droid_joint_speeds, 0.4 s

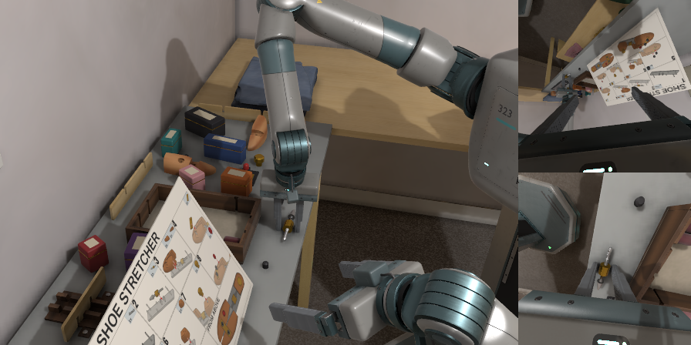R joints -59 140 28 124 -86 55 18, 449 -334 17, -13 -16 -98, 77 -63 0, 34. L joints 64 26 -28 86 94 -90 146, 698 82 284, 8 -82 -56, 99 12 -2, 128. Torso joints 672. Base. Camera 1104 563 905, -45 -70 -55, -85 52 2

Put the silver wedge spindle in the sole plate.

[0.00, 0.00, 0.00, -0.01, 0.01, 0.00, -0.01, 0.73, 0.00, 0.00, 0.00, -0.01, 0.00, 0.00, -0.01, 0.00, 0.000, 0.000, 0.000, 0.000]
